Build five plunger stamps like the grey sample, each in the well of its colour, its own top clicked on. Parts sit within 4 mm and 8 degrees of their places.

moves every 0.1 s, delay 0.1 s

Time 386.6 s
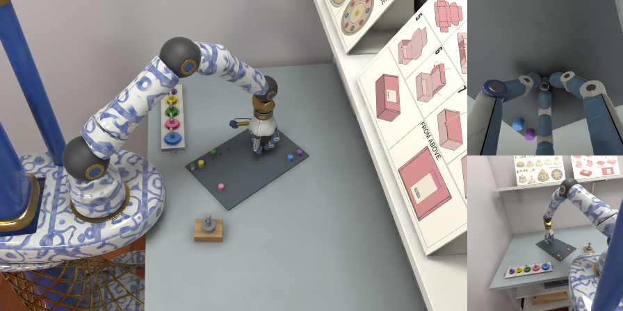C550 R522802515500600500540500592014t500486647i512507647m486508647e468688484

Rt500504500m505498500
Rt500502499i496498498m503498499
Rt500505497i492496495m507496496
Rt500506496i491495494m508495494
hold
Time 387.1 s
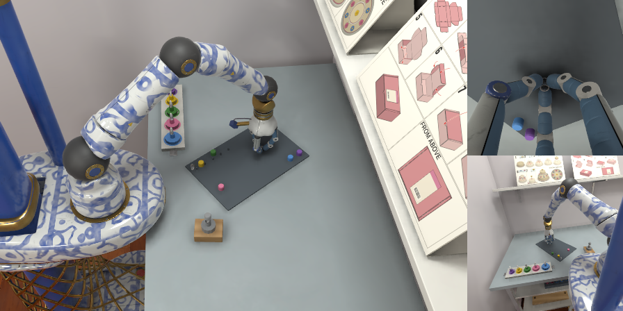C550 R522802515500600500540500592008t500488647i509505647m489506647e468688484

R499499500
R496497502i493496496
R492494506
R483491513
R474489520e481488512
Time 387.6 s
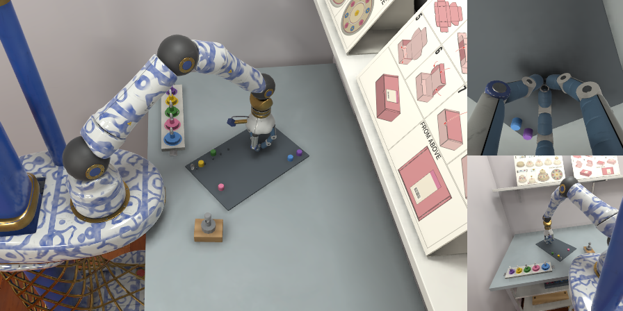C550 R520800517500600500540500592007t500488646i509505646m489506646e467686484

R465488526
R460488529
R458489530
R458490531
R458490531
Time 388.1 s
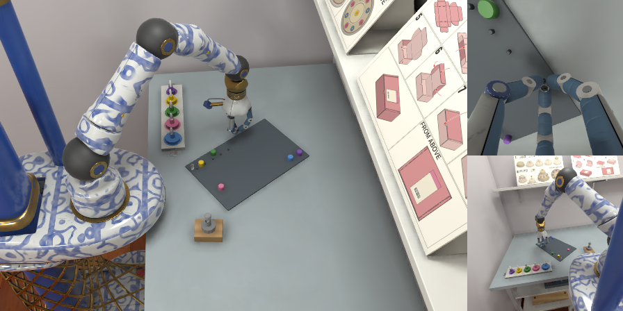C550 R500794531501600500540500592007t500488646i509505646m489506646e455679490

R458491531
R458491531
R458491531
R458491531
R458491531
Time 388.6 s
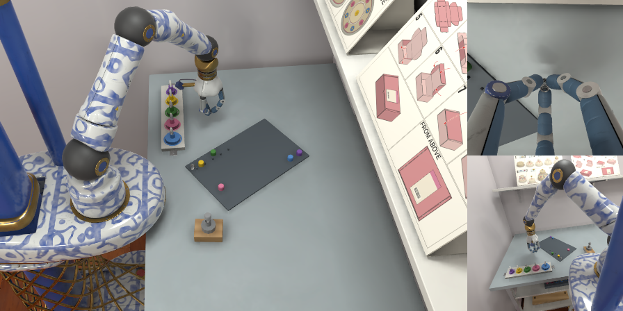C550 R477789547500600500540500592007t500488646i509505646m489506646e442676496

R458492531
R459493530
R460494530
R462494529
R467495524
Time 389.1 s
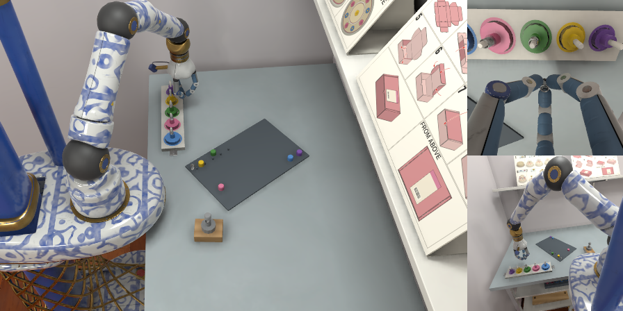C550 R455786564500600500540500592007t500488646i509505646m489506646e431676502

R474498518
R483500512
R490501508
R495501503
hold
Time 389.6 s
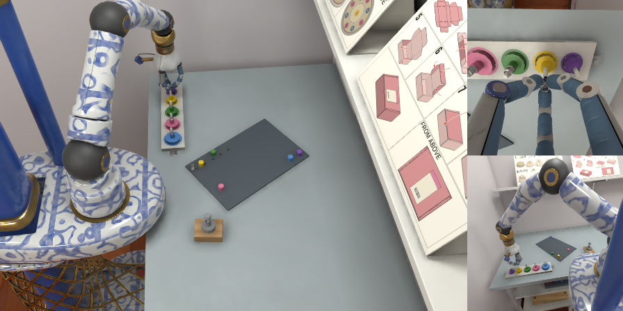C550 R445785571500600500540500592007t500488646i509505646m489506646e425678506

R500500500
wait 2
R500501500
R499502500
R499504500
R500505500
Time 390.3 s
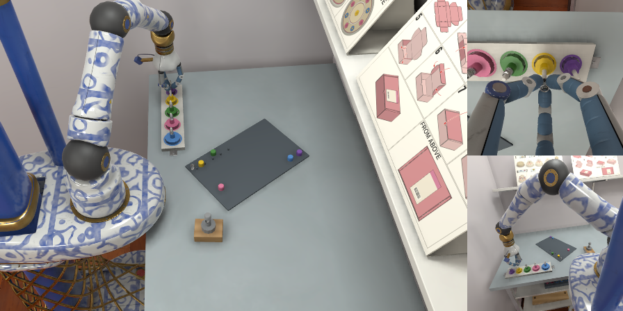C550 R444786571500600500540500592007t500488646i509505646m489506646e425679506

R500506500
R500506500
R500505500
R500505499
R500506499
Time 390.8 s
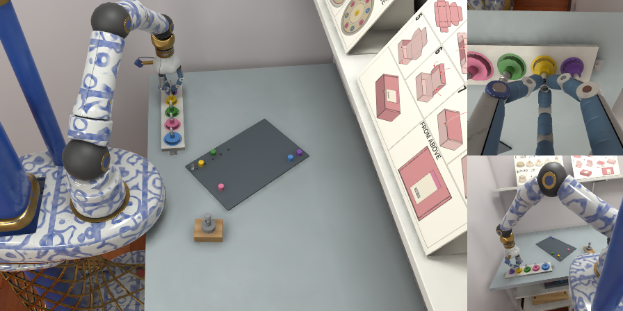C550 R444789571500600500540500592007t500488646i509505646m489506646e425680508

R500506500
R500505500
R500505500
R500506499
R500505500
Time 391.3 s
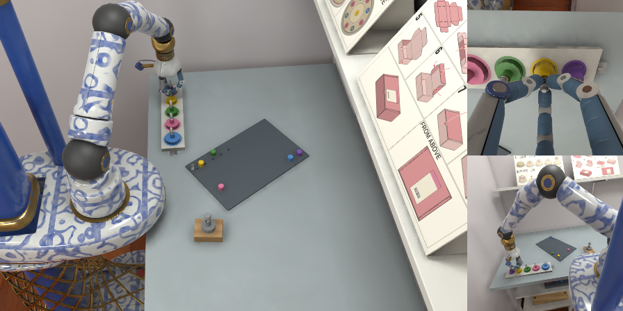C550 R444792571500600500540500592007t500488646i509505646m489506646e425681509

Rm507497497
R500500500
hold
hold
Rt500504498i496497498m505497498
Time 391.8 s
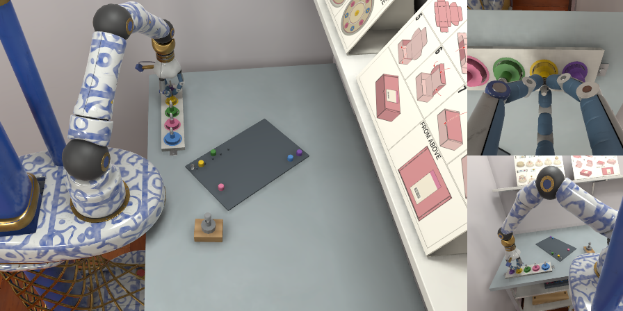C550 R444793571500600500540500592007t500488646i509505646m489507646e426682509

R500499500t500501500i499499500m501499500
Rt500499500i501500500m499500500
Rt500498500i501501500m499501500
Rt500498499i502501499m498501499
Rt500497500m498502500
